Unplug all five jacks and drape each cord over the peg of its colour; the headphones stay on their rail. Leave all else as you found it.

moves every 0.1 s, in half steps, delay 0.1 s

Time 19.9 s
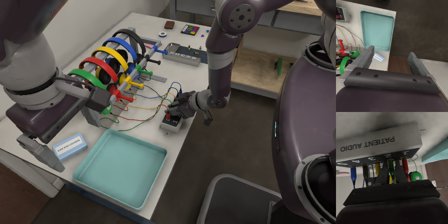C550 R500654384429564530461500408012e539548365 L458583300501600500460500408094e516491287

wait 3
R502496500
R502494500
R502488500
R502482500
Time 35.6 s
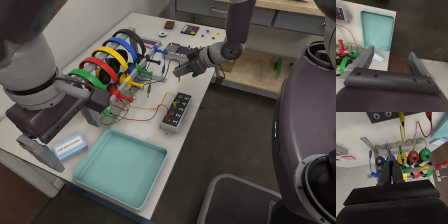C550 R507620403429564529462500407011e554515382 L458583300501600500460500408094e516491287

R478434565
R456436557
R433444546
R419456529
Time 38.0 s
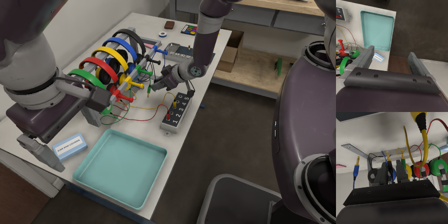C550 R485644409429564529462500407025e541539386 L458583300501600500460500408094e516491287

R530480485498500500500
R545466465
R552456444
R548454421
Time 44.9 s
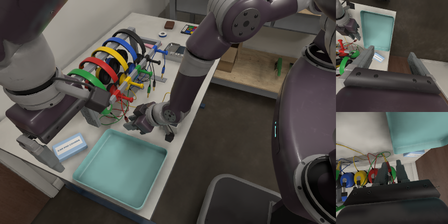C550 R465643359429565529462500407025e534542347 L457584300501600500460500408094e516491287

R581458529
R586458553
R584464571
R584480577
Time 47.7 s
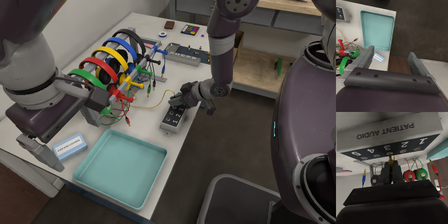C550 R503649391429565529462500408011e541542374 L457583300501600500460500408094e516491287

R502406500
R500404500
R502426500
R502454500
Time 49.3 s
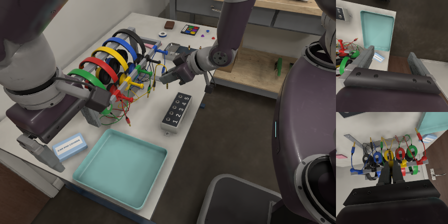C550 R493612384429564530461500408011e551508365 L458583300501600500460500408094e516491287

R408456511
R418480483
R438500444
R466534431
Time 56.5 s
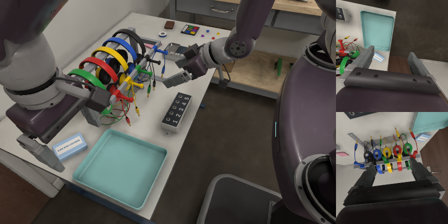C550 R502604378429565529461500408094e560499361 L458583300501600500460500408094e516491287

hold
hold
hold
hold
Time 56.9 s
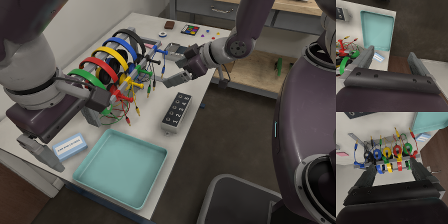C550 R502604378429565529461500408094e560499361 L458583300501600500460500408094e516491287

hold
hold
hold
hold
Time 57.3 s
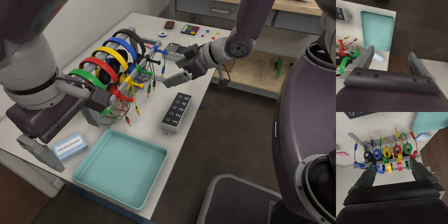C550 R502604378430565529461500408094e560499361 L458583300501600500460500408094e516491287

hold
hold
hold
hold
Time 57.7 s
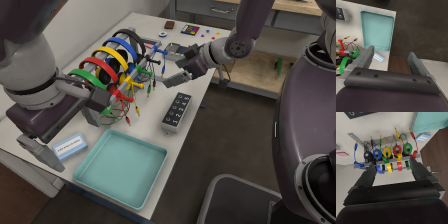C550 R502604378429565529461500408094e560499361 L458583300501600500460500408094e516491287

done
